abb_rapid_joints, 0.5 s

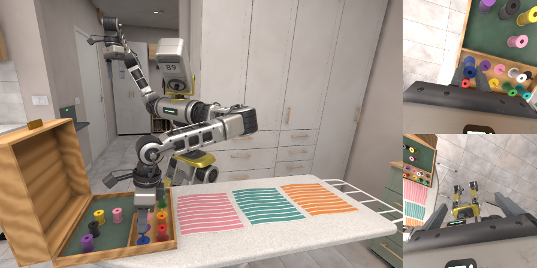R joints 163 25 -118 82 -28 109 -129, 316 -129 1338, 0 0 -100, 0 -100 0, 110. L joints 104 61 -113 86 99 -72 -11, 501 361 948, 12 -8 -99, -56 -83 0, 25. Torso joints 420. Base. Camera 708 748 1310, -72 -64 -26, -67 74 2
T_ROB_R: MoveAbsJ [162.7,24.8,-118.2,82.3,-28.5,109.0,-128.8], vmax, fine, tool0;
T_ROB_R: g_MoveTo 110.0;
T_ROB_L: MoveAbsJ [103.9,60.7,-113.2,86.2,99.4,-71.5,-11.3], vmax, fine, tool0;
T_ROB_L: g_MoveTo 25.2;
Set_torso [419.8];
Set_base [0.0,0.0,0.0];

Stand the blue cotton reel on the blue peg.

T_ROB_L: MoveAbsJ [102.5,60.6,-113.3,86.2,98.9,-70.2,-11.1], vmax, fine, tool0;
T_ROB_L: g_MoveTo 20.2;
